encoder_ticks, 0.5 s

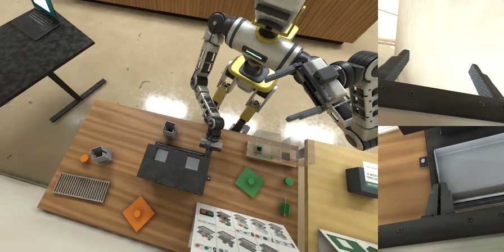R joints 33 -2 -55 82 1 -65 34, 525 92 37, 66 28 -70, 42 -91 3, 2. L joints 88 60 -26 127 -95 75 35, 395 171 561, 80 -56 -23, 57 82 -1, 110. Torso joints 367. Base. Camera 723 138 933, -30 -25 -92, -63 78 -1
2426,2030,1428,2982,2057,1312,2434,2,3050,2734,1748,3490,969,2906,2451,110,367,0,0,2048

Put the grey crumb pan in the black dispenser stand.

2425,2029,1428,2978,2054,1317,2435,20,3050,2734,1748,3490,969,2906,2451,110,367,0,0,2048
